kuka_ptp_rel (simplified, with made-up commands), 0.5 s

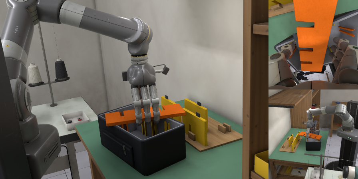R joints -16 53 -85 118 34 83 46, 376 -330 147, 0 0 -100, -96 -27 0, 125, tips 0 -75 176, 30 73 178, 0 73 178, -30 73 178. Torso joints 722. Base. Camera -679 -479 559, 94 16 -30, 14 -99 -10

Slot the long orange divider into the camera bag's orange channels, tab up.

PTP_REL {A1 0.14, A2 0.25, A3 0.36, A4 0.16, A5 0.53, A6 -0.34, A7 -0.06}
GRIP(114.0)
SET_thumb({thumb_x 0.0, thumb_y 6.5, thumb_z 0.1})
SET_index({index_x 0.0, index_y -4.8, index_z 0.2})
SET_middle({middle_x 0.0, middle_y -4.6, middle_z -0.3})
SET_ring({ring_x 0.0, ring_y -4.9, ring_z 0.5})
